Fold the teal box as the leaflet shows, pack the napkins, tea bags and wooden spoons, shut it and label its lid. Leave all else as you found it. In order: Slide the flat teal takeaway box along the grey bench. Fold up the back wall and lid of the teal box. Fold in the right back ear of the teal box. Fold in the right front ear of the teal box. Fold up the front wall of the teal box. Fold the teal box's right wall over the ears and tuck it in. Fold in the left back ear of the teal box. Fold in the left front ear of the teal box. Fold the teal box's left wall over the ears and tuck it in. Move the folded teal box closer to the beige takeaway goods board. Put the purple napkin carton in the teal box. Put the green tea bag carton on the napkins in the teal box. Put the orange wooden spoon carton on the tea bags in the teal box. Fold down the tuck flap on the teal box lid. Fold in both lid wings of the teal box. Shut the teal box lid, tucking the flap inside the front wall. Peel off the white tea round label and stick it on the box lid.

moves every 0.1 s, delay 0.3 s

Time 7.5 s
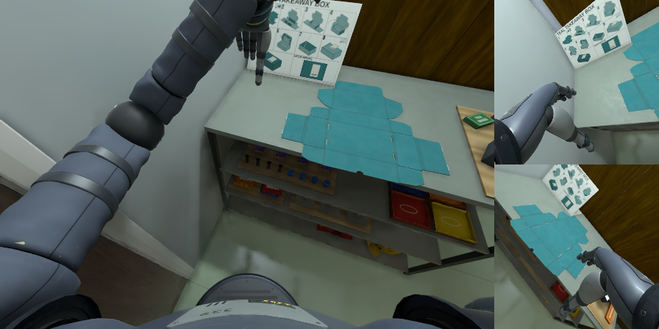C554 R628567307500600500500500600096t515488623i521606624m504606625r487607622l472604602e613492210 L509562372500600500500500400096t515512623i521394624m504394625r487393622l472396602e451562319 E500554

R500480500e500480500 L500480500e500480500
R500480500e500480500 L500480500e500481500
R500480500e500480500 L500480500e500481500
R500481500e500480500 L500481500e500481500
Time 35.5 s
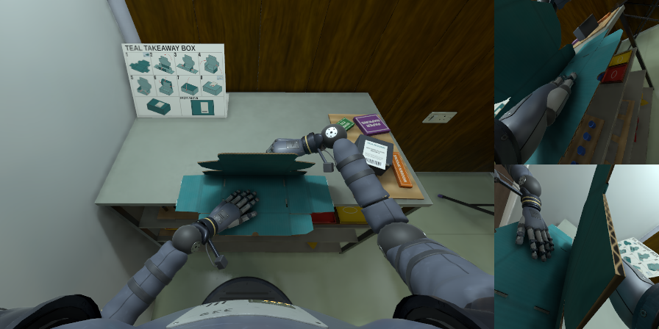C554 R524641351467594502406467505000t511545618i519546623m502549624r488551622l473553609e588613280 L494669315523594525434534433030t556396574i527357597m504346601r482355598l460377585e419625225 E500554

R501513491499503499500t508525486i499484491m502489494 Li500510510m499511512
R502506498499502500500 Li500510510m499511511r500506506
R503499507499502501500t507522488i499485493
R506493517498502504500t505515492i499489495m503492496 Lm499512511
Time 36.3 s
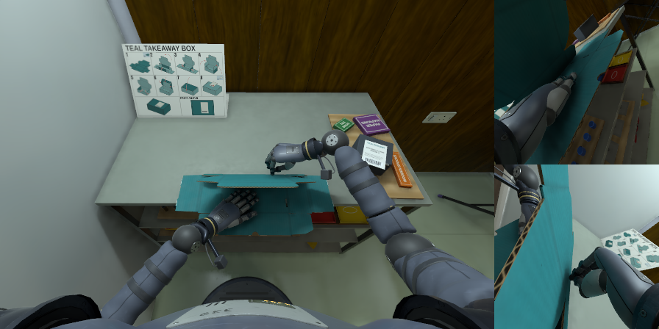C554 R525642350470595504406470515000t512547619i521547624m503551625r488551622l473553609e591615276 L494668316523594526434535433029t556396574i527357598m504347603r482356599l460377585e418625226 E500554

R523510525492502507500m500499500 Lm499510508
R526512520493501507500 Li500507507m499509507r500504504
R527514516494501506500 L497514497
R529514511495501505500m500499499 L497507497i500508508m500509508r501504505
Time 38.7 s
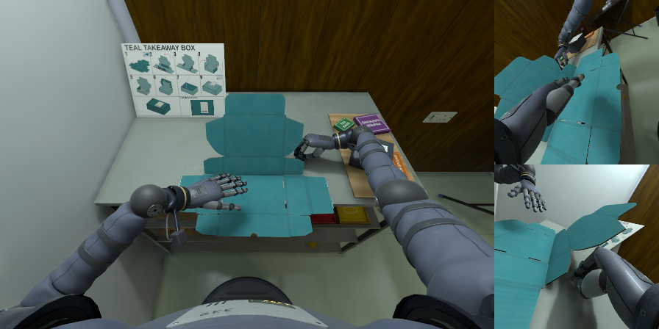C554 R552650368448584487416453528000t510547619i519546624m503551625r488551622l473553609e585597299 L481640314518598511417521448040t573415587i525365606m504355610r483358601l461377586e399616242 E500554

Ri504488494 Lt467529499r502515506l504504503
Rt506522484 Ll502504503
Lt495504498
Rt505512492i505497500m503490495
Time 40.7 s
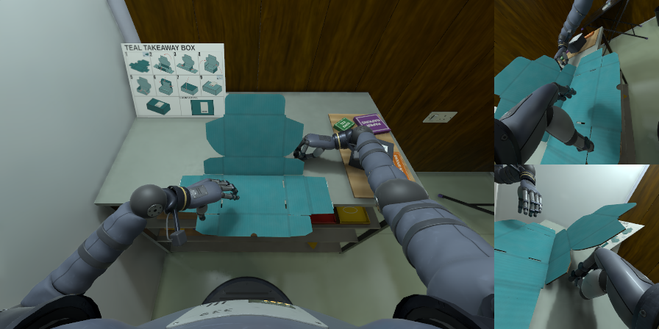C554 R552650368448584487416453528000t511547617i522544623m503553627r488551622l473553609e585597299 L481640314518598511417521448096t515512623i521394624m504393625r488393621l472395602e399616242 E500554

Rt502507498i500498499m500497498
Rt504522491i499490495m500493496
Rt506534482i498484491m501490494
Rt504524489i497492496m501492496
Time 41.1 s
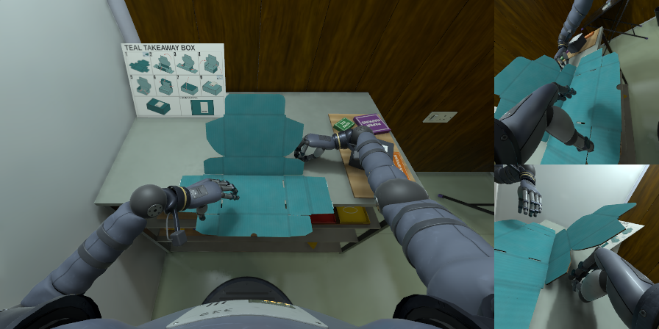C554 R552650368448584487416453528000t511538620i522547625m504550625r488551622l473553609e585597299 L481640314518598511417521448096t515512623i521394624m504393625r488393621l472395602e399616242 E500554

Rt503513494i499499499m500493496
Rt502503498i503501501m498494497
Rt502495501i504505502m500496498
Rt501491503i502507503m500498500
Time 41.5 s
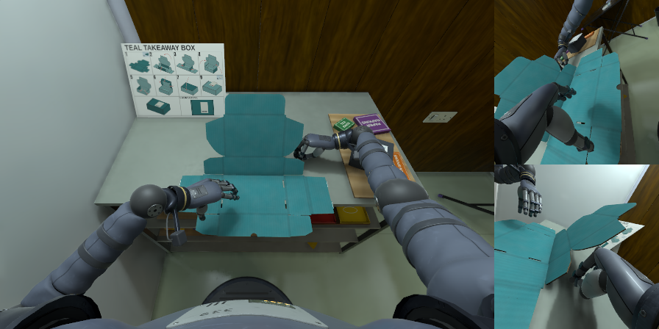C554 R552650368448584487416453528000t509547618i519542622m505552626r488551622l473553609e585597299 L481640314518598511417521448096t515512623i521394624m504393625r488393621l472395602e399616242 E500554

hold
hold
Rt501505499i499497499m501497498 L503502505500503502500t500488502i500512502m500508500r500508500l500506503
Rt504521491i498488495m501493496 L506504512501507504500i500517502m500512500r500512500l500509505
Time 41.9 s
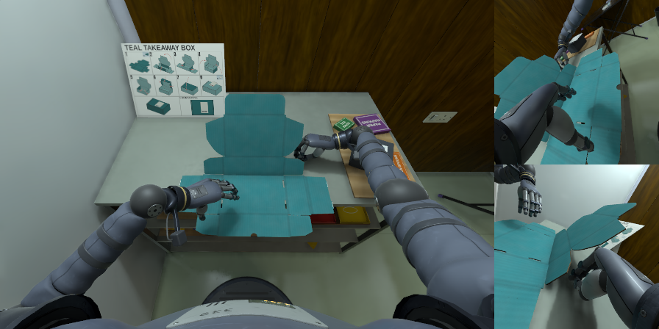C554 R552650368448584487416453528000t511542620i523548625m503551626r488551622l473553609e585597299 L481640314518598511417521448096t515512623i521394624m504393625r488393621l472395602e399616242 E500554

R500500500t506533482i497482490m501490494 L510506519501511505500m500512500r500512500
Rt505528485i497486493 L514508524501514507500t500494500i500503499m500505500r500505500l501506503
Rt503516492i498494497m501492496 L515509527502515508500t500495500i500502500m500505500r500505500
Rt502507496i502497499m503494497 L515509527502516508500t500499500i500499500m500501500r500504500l500504502
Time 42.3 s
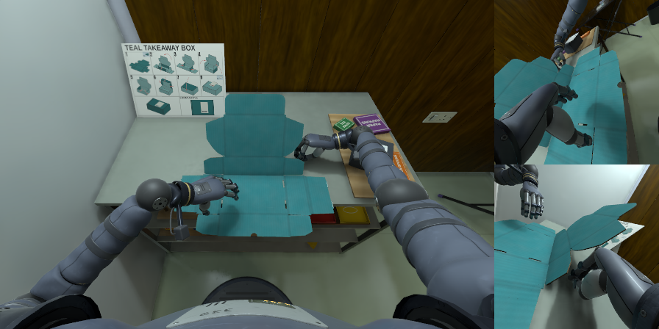C554 R552650368448584487416453528000t512545619i524544623m504550625r488551622l473553609e585597299 L483641318514598511413518455082t515502624i521408626m504403625r488403621l472402606e400616247 E500554

Rt501499499i502501501m503496498 L515508526502516508500t500492500i500505500m500504500l500503501
Rt498491503i500507503m502498500 L515508525502515507500t500499500i500501500
Rt498491502m501498499 L511510519501511506500t500493500i500502500
Ri501505502 L507511513501507504500t500502500i500499500
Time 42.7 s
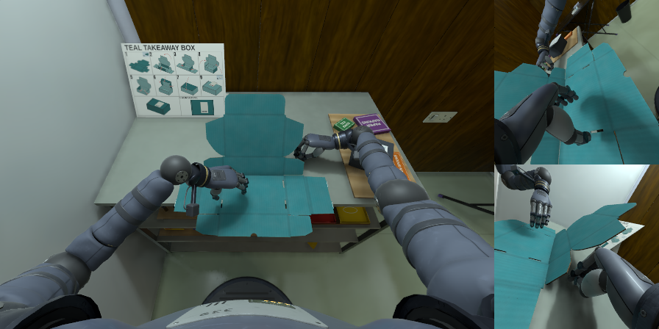C554 R552650368448584487416453528000t513548618i524543623m503551626r488551622l473553609e585597299 L489645329505599511403507477074t515497624i521410626m504408625r488409621l472407608e407616265 E500554

L504512506501504502500i500499500
R500500498t499497501i500501500 L501513502
R500502492501500499500t500505499i498496499m500497499 L499514500
R500504484501500498500t501520492i497489495m500493497 L500513499
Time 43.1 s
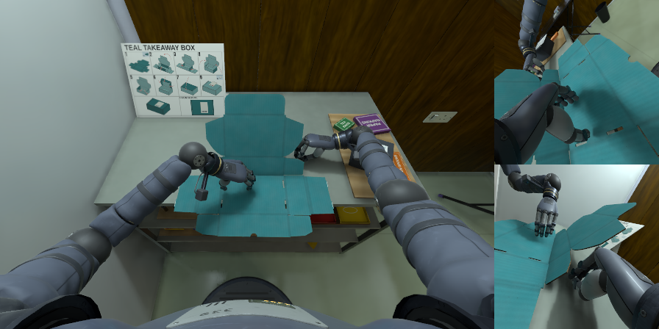C554 R552650368448584487416453528000t512541620i524549625m504550625r488551622l473553609e585597299 L493650337499599512400500492067t515493625i521412626m504410625r488410621l472409608e414614277 E500554

R500504477502501498500t503532482i497482490m501490494 L499512499
R500503474504501499500t503524487i497487494m501491495
R499501473505502500500t502513493i500496498m500492496
R496498474506503502500t501504498i502500501m498493497e517519458 Li500497500
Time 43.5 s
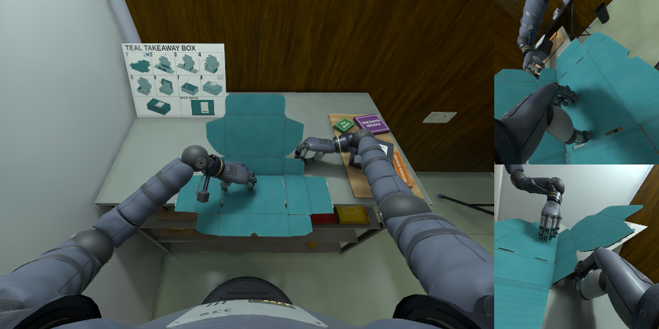C554 R552651364450586488415454527000t511545619i523544623m504550626r488551622l473553609e588602294 L494653338500599513400501493069t514496624i521412625m504410625r488410621l472409608e416614277 E500554

R492495475507505503500t501496501i502504502m499496498 Li500496500
R488494477508507503500t500492502i501508503m500497499
R485496481508510502500 Lt501499500i500496500
R483497486508513502500i501504501 Li500495500
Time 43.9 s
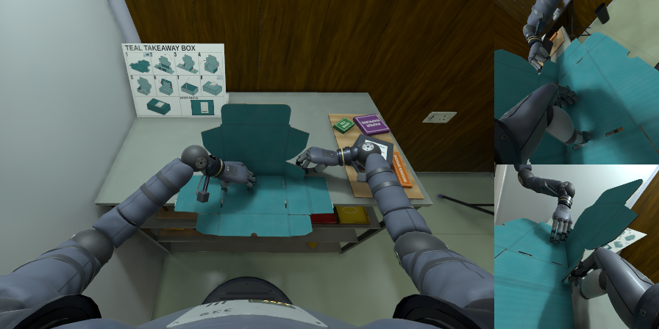C554 R551650352449586498417452526000t510547618i522542623m504552626r488551622l473553609e595612275 L494653338500599513400501493069t514496624i521413625m504410625r488410621l472409608e415614277 E500554

R482498489508515502500
R482499491507516502500 Lt502499500
R481500495504517501500 Li501494500
R479501498502517500500i500504501
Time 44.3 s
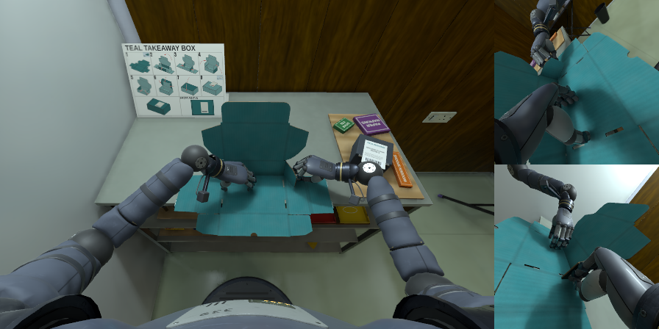C554 R544648344448584517423446534000t510541619i522545624m504551626r488551622l473553609e597619256 L494653338500599513400501493069t514496624i521412625m504410625r488410621l472409608e415614277 E500554

R478502501501517500500m500499499
R479502502500518500500
R482502503500518500500 Lt502500501i500494500
R485503505500518500500
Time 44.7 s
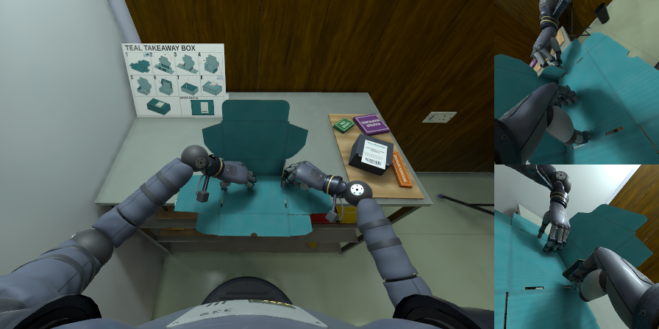C554 R536648343454582535434443549000t510541620i521545624m504550626r488551622l473553609e591624241 L494653338500599513400501493069t515496624i521412625m504410625r488410621l472409608e415614277 E500554

R487504507500518500500e460508484 Li500493500
R488504508500518500500e457506487
R489504511500517500500e454505491
R492505514500516500500e453503496
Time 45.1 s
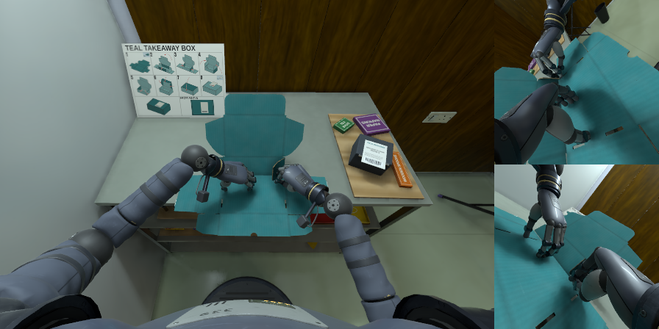C554 R528649344465582546451442565000t510541620i521545624m504550625r488551622l473553609e579628232 L494653338500599513400501493069t515495625i521412625m504410625r488410621l472409608e415614277 E500554

R495506515500513499500e462501501 Lt502501500i500492500
R498506512499509499500t501499501e477500503
R503503500500502500500e504500498
R507499486500496500500e532499490 Lt501499500i500498500m500501500
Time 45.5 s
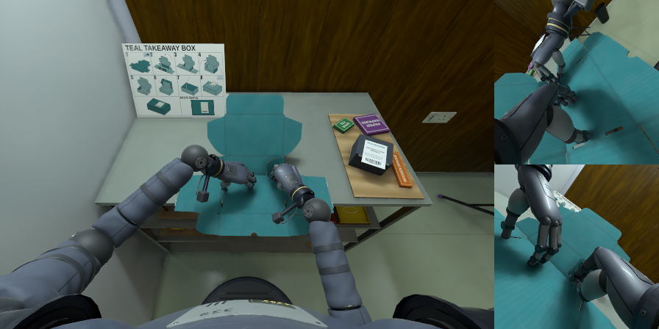C554 R525650349477581553469442575000t510541620i521545624m504550625r488551622l473553609e560630228 L494653338500599513400501493069t515495625i521412626m504410625r488410621l472409608e416614277 E500554

R511497475500492500500e554495486 Lt501494500i500505500m500502500
R513496470499490500500e567489487 Lt501487500i500510500m500504500
R516496469499488500500e573482490 Lt501483500i500511500m500504500
R519495471499487500500e575474496 Lt501485500
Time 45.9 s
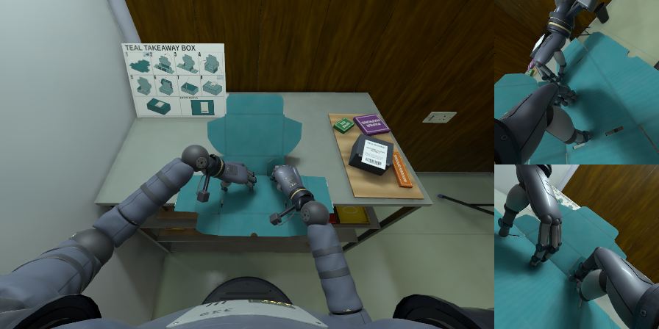C554 R526650346478582554469442575000t510541620i521545624m504550625r488551622l473553609e560630226 L494653338500599513400501493071t515496625i521408626m504411625r488410621l472409608e416614277 E500554

R522495475499486500500 Lt501489500i500509500m499500500
R524496478500486501500 Lt501495500i501506500m500498500
R524496482501488501500 Lt501498500i501505500m500497500
R522497487501490501500 Lt501500500i501504501
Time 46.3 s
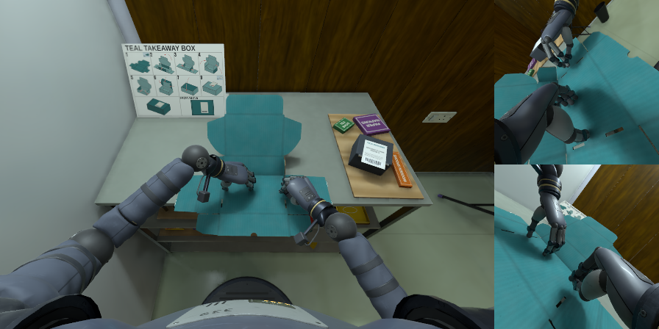C554 R533648332469582548456443569000t510541620i521545624m504550625r488551622l473553609e591623222 L494653338499599513400500493065t514492625i520409625m504415625r488410621l472409608e416614277 E500554

R520498489501491501500e557430547 Lt501502500i500503501
R523498490501492501500e542433544 Lm500499500
R530499485502490502500e528440531 Lt501503500i500502500
R536502476503485503500i500503501e518451517
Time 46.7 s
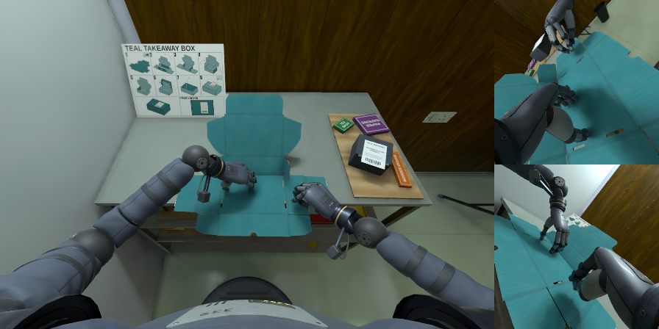C554 R542646324460581543445441559000t510541620i521545624m504550625r488551622l473553609e623599232 L494653338499599513400500493065t514491624i521410625m504412625r488410621l472409608e415614277 E500554

R539508468502483504500
R537514465501484505500 Lt501503500
R529520469502485505500
R520527475502487504500
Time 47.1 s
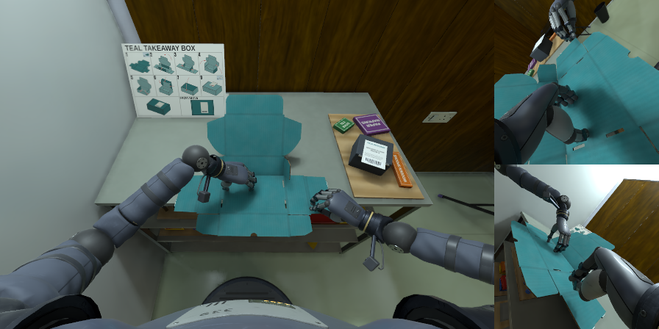C554 R557645315450577539438437546000t510541620i521545624m504550625r488551622l473553609e637573245 L494653338500599513400501493065t514491624i520410625m504412625r488410621l472409608e416614277 E500554

R508533484501491504500
R497536493501494503500
R486534498501496502500
R478529502
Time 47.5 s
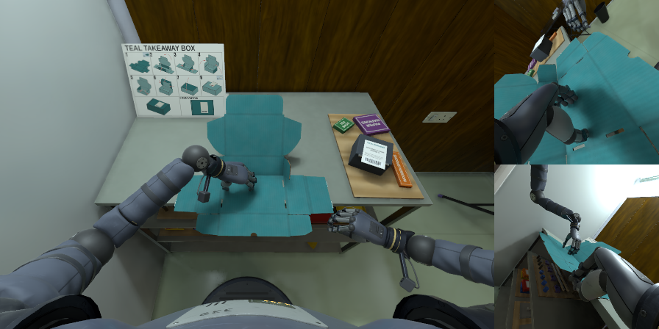C554 R568654302438572530434431531000t510541620i521545624m504550625r488551622l473553609e638571245 L494653338500599513400501493065t514491624i520410625m504412625r488410621l472409608e415614277 E500554

R473525504t501500501 Lt501503501
R470523504
R477517503
R490507502 Lt501504500
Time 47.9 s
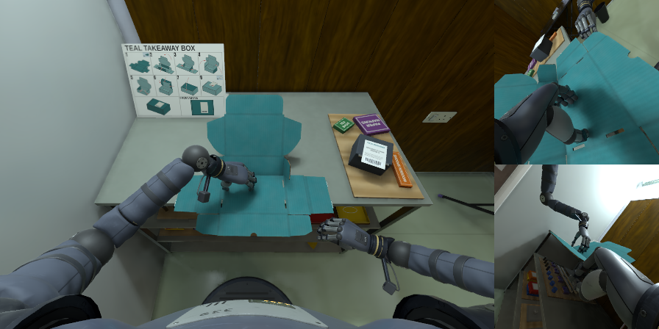C554 R561668301434570528435429527000t510541620i521545624m504550625r488551622l473553609e632585248 L494653338500599513400501493065t514491624i520410625m504412625r488410621l472409608e415614277 E500554

hold
hold
hold
hold
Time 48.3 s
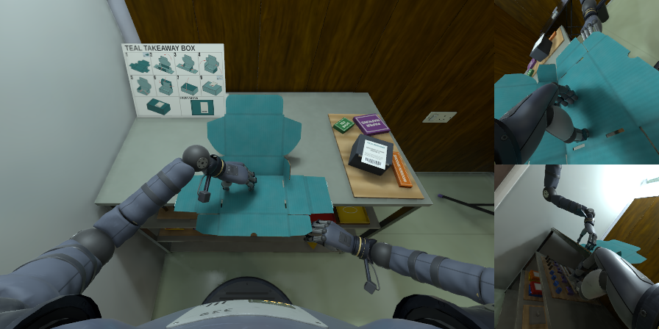C554 R554673301435570528435429527000t510541621i521546624m504551626r488551622l473553609e627593250 L494653338499599513400500493065t514491625i520410625m504412625r488410621l472409608e416614277 E500554

hold
R499501503
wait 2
R499498501
R493488501
R488476502
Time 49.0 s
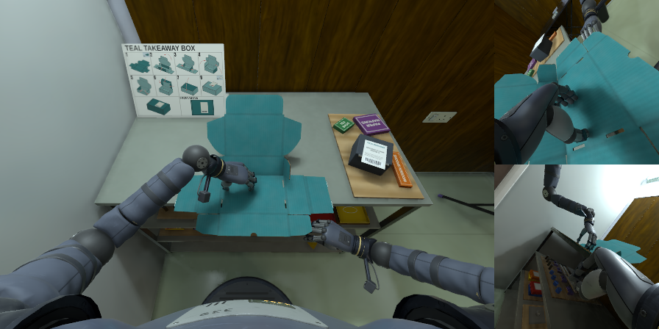C554 R554673302435570528435429527000t510541621i521546624m504551626r488551622l473553609e627593250 L494653338499599513400500493065t514491624i520410625m504412625r488410621l472409608e416614277 E500554

R489468502499499499500
R491465501
R491466502499500497500
R489468502498500495500
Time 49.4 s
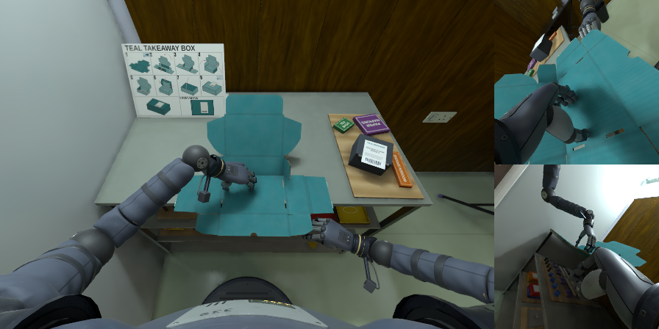C554 R551668302435570528435429527000t510541621i521546624m504551626r488551622l473553609e629589249 L494653338499599513400500493065t514491624i520410625m504412625r488410621l472409608e415614277 E500554

R486473503497500494500
R483480504497500494500
R480485505497499493500
R478488505496498492500
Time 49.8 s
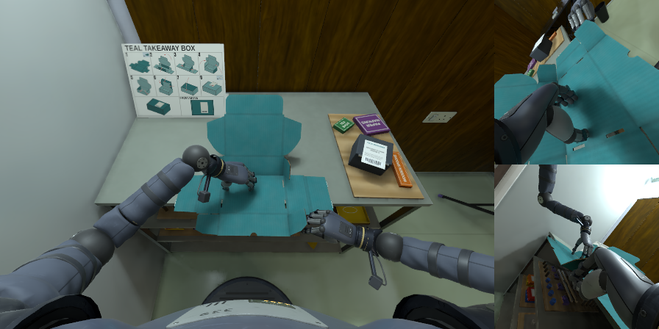C554 R547653302438574526432433528000t510541621i521546624m504551626r488551622l473553609e634579248 L494653338499599513400500493065t514491624i520410625m504412625r488410621l472409608e415614277 E500554

R477492505496497490500
R476495506496497489500
R475501506495497489500
R476507506495497488500
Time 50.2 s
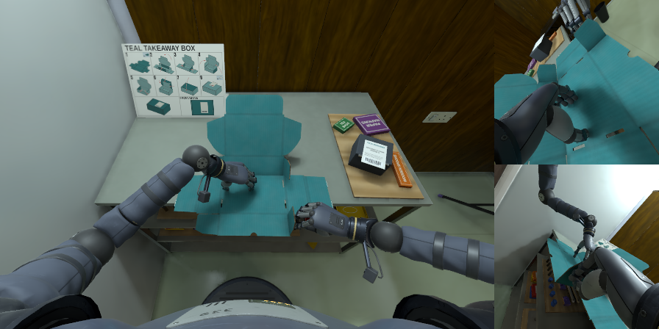C554 R539646303446582522424442530000t510541621i521546624m504550626r488551622l473553609e635575251 L494653338499599513400500493065t514491624i520410625m504412625r488410621l472409608e415614277 E500554

R480513507495498487500
R485517507495499486500
R491518506497499489500
R496515505498500494500
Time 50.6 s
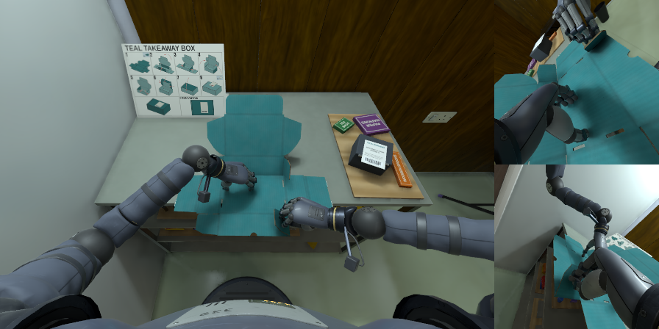C554 R529647305460591514414458530000t510541621i521545624m504551626r488551622l473553609e632572267 L494653338499599513400500493065t514491624i520410625m504412625r488410621l472409608e415614277 E500554

R502504501500500500500
R508494500501500504500
R514485498502501508500
R519480495503501511500
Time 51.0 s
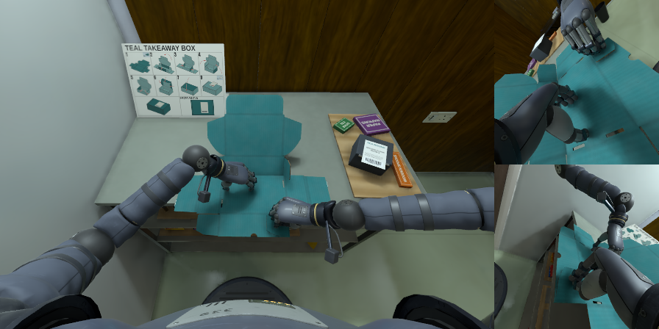C554 R526653306474596509409473531000t510541621i521546624m504549624r488551622l473553609e625569283 L494653338499599513400500493065t514491624i520410625m504412625r488410621l472409608e416614277 E500554

R526484493503501510500
R531492493503502508500
R533501493503502508500
R535509493503502508500
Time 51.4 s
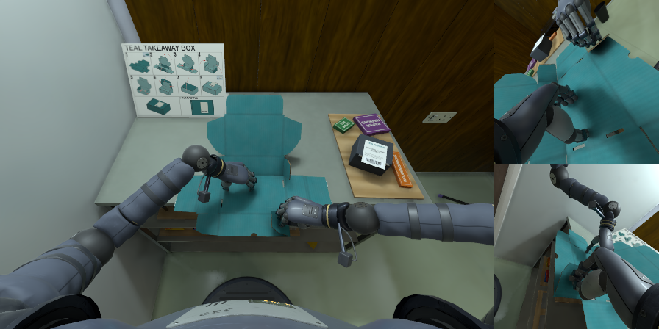C554 R531647305465593512412462531000t510541621i521546624m504551626r488551622l473553609e632569270 L494653338499599513400500493065t514491624i520410625m504412625r488410621l472409608e416614277 E500554

R535517494503503508500
R533521494503503508500
R526519496503502507500
R518513498502501505500e499503500
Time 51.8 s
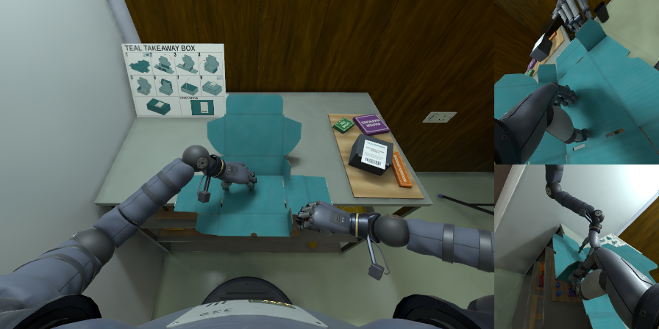C554 R545646301454587518419451531000t510541621i521546624m504551626r488551622l473553609e637568251 L494653338499599513400500493065t514491624i520410625m504412625r488410621l472409608e416614277 E500554

R508507499
hold
R499501501
Rt501500500
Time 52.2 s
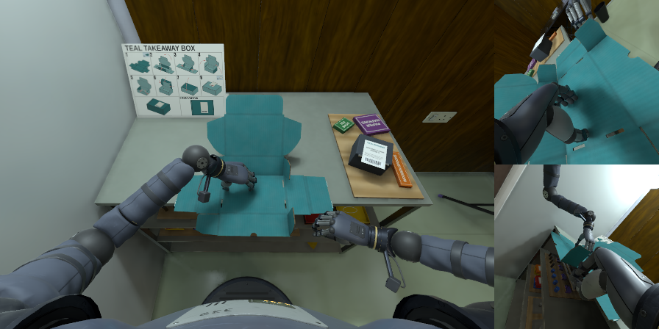C554 R556654299446581523425441531000t510541621i521546624m504551626r488551622l473553609e637570247 L494653338499599513400500493065t514491624i520410625m504412625r488410621l472409608e415614277 E500554

R500502501
R500511501501500502500
R499522501502500505500
R498535501502500507500
R496544501503500508500
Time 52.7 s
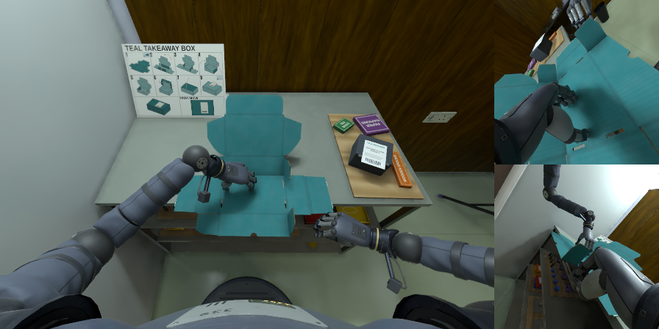C554 R557655299445580523426440531000t510541621i521546624m504551626r488551622l473553609e637570248 L494653338499599513400500493065t514491624i520410625m504412625r488410621l472409608e416614277 E500554

R485542501503501507500
R472535502502502504500t502500501
R461527502501503502500
R456520502500503500500
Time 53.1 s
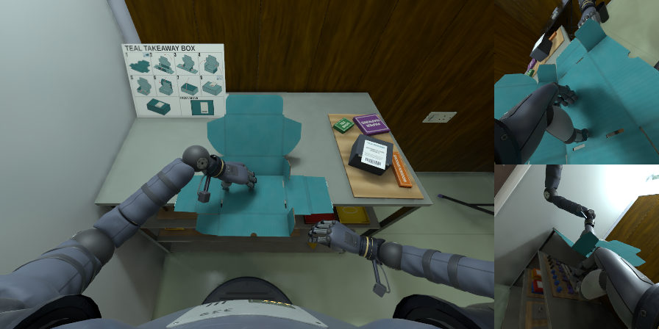C554 R555670299437573527433431528000t510541621i521546624m504551626r488551622l473553609e632585250 L494653338499599513400500493065t514491624i520410625m504412625r488410621l472409608e415614277 E500554

R454512502500504499500
R453504502500505499500
R456496501499505500500
R462489501499504500500
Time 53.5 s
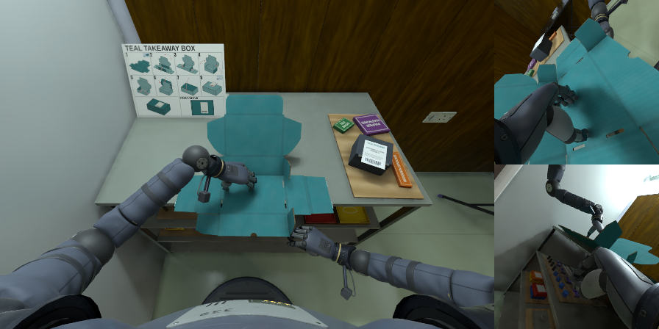C554 R538681300436570530436429530000t511541621i521546624m504551626r488551622l473553609e621600251 L494653338499599513400500493065t514491624i520410625m504412625r488410621l472409608e416614277 E500554

R473480502500504500500e498503493
R483473503500504499500
R492469503499504498500
R495466504499503498500
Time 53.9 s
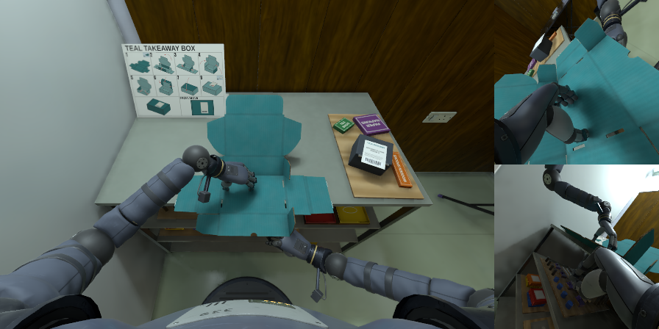C554 R520678300438571534438429534000t511541621i521547624m504551626r488551622l473553609e615608248 L494653338499599513400500493065t514491624i520410625m504412625r488410621l472409608e416614277 E500554

R498465504498503496500
R499465505498504495500
R499471507497503495500
R499478509497502495500
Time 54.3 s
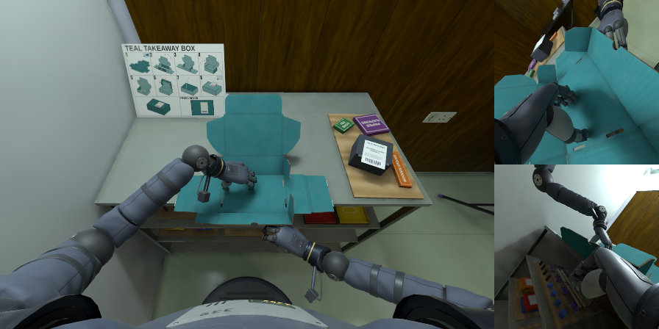C554 R517665301441572537439431539000t511541621i521547624m504551626r488551622l473553609e618606243 L494653338500599513400501493065t514491624i519410625m504412625r488410621l472409608e415614277 E500554

R499483512498502495500
R500490511498501496500
R501502502499500499500
R503514493501499502500m501499499l498502501
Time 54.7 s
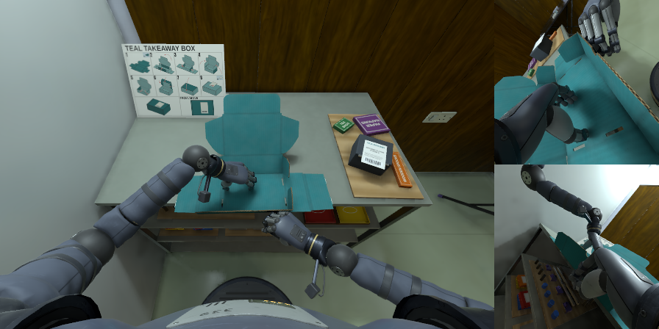C554 R517653303448577536437437545000t511541621i521547624m504551626r488551622l474551609e619604235 L494653338499599514400500492065t514491624i519410625m504412625r488410621l472409608e416614277 E500554

R506524488502498503500t501491502i501512504m500508501r499509502l495509503
R509530490502497503500t501476502i503528504m499523502r499523502l496526503
R511534493501496502500t501466501i502539502m500531500r500533500l498533500
R512534497501496502500t501473500i499528499l502527496
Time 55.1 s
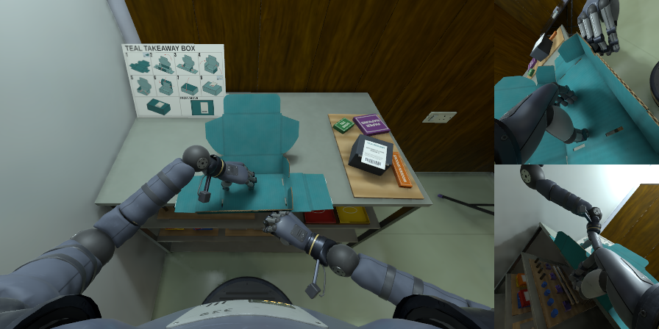C554 R518655302448577537437436544000t511541621i521547624m504551626r488551622l474553609e619604234 L494653338499599514400500492065t514491624i519410625m504412625r488410621l472409608e416614277 E500554

R514531499501496502500t502484500i498518497m501516499r501513498l503517495
R517529499500497502500i498508497m500509499r500508499l502508497
R523523500500498501500r500505499l500502499
R528517502l500499501
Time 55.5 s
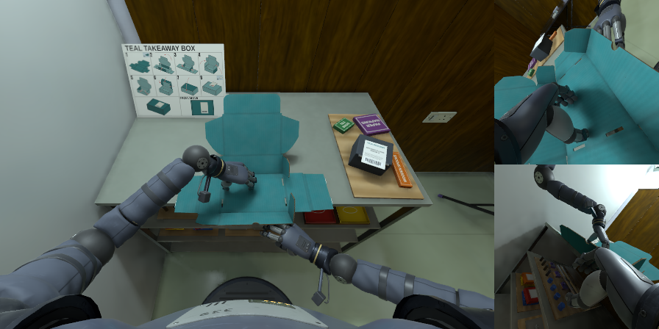C554 R523669299443574536437432539059t512508623i522583627m504582626r487584623l472588610e621603241 L494653338499599513400500492065t514491624i519410625m504412625r488410621l472409608e416614277 E500554

R531513503500500500500t501500500
R531513503500501501500
R532512504t501500501
R531512503
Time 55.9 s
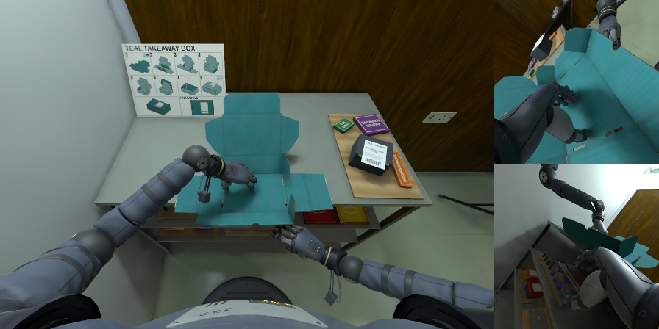C554 R535678299441572536438431537070t514504624i521589625m504589625r487590621l473592608e621601246 L494653338499599514400500492065t514491624i519410625m504412625r488410621l472409608e416614277 E500554

R527511503
R521509502500501500500
R511505502
hold
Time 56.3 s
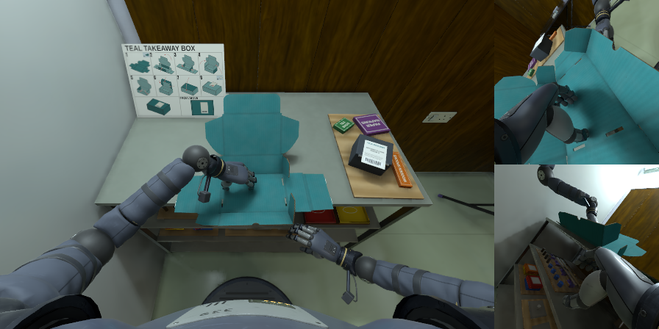C554 R547683300441572536439430537070t515504625i521589625m504589625r487590621l473591608e622600246 L494653338499599513400500492065t514491624i519410625m504412625r488410621l472409608e416614277 E500554

hold
hold
R500500501
R501500501
R508501505
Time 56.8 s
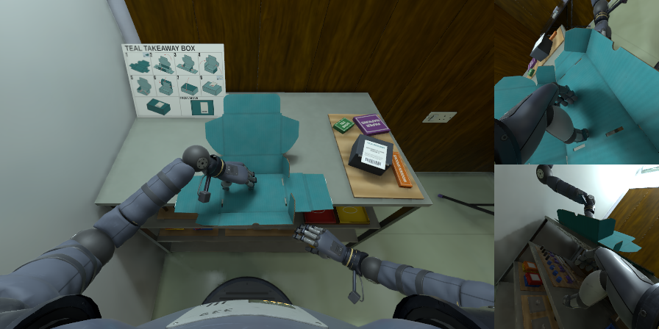C554 R552685300441572537439430538070t515504625i521589625m504589625r487590621l473591608e622600247 L494653338499599513400500492065t514491624i519410625m504412625r488410621l472409608e416614277 E500554

R517502511500501500500
R525503515500501501500
R528501518500501501500e500498511
R521491516500501501500e506491508
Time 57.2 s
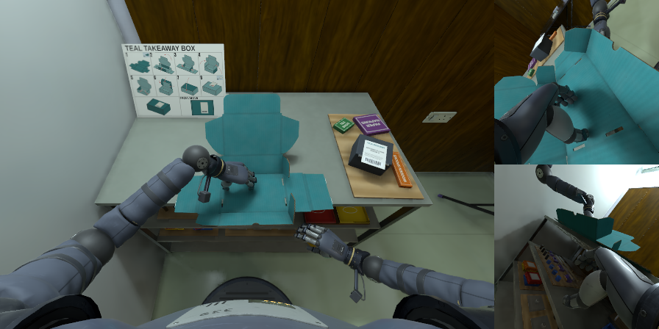C554 R554685302441572537439430538070t515504625i521589625m504589625r487590621l473591608e622600247 L494653338499599514400500492065t514491624i519410625m504412625r488410621l472409608e416614277 E500554

R513479514501501500500
R505470509
R500465506
R498464503
